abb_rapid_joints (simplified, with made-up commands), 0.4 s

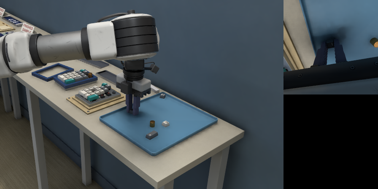R joints 37 103 -110 109 -83 68 46, 696 110 18, -1 0 -100, 37 -93 0, 17. Torso joints 627. Base. Camera 225 -798 593, 43 78 -45, 88 -47 3
MoveAbsJ [37.3,102.8,-109.7,109.2,-83.4,67.5,46.4], v10, fine, tool0;
g_MoveTo 17.3;
Set_torso [627.4];
Set_base [0.0,0.0,0.0];

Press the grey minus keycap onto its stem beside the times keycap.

MoveAbsJ [37.0,105.4,-103.8,110.1,-79.4,72.1,35.5], v150, fine, tool0;
g_MoveTo 13.4;
Set_torso [625.9];
Set_base [0.1,0.1,0.0];
